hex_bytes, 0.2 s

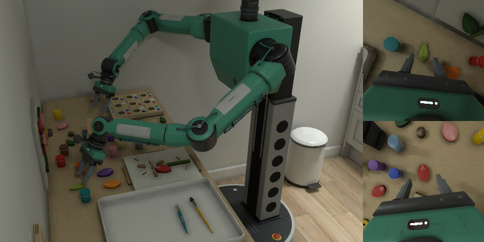R -393 852 1725, -28 90 -33, -77 0 64, 66. L -368 888 1222, -40 87 -29, -57 1 82, 50. Base. Camera 936, 0 47 88, 100 -1 0

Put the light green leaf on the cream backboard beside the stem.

8008008008008008006728068049238008008008B7800800800
